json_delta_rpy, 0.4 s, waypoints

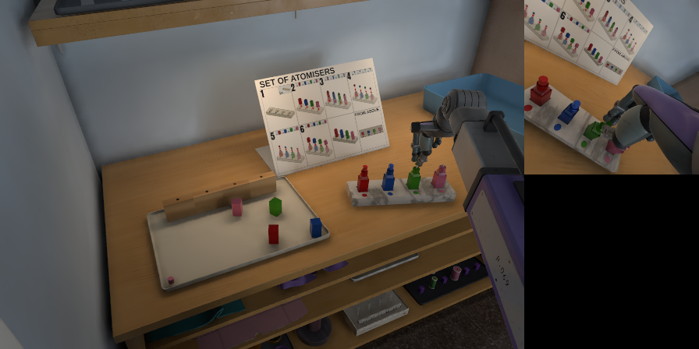R 528 -505 921, 0 1 -100, 76 -65 -1, 4, tips 15 37 122, 24 55 121, 7 57 123, -8 29 64, -18 30 57. Base. Camera 170 331 1466, 63 -52 -57, -66 -75 -5

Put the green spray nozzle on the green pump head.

{"arm": {"position": {"x": 2.1, "y": -1.2, "z": -1.7}, "grip": 0.00, "thumb": {"thumb_x": -0.4, "thumb_y": 5.7, "thumb_z": -2.1}, "index": {"index_x": -0.8, "index_y": 0.1, "index_z": 0.0}, "middle": {"middle_x": -0.8, "middle_y": -4.3, "middle_z": -1.9}, "ring": {"ring_x": 0.2, "ring_y": 0.6, "ring_z": 2.2}, "little": {"little_x": 1.1, "little_y": 0.5, "little_z": 3.6}}, "base": {"forward": -0.8, "left": -0.5, "turn_left": 0.0}}
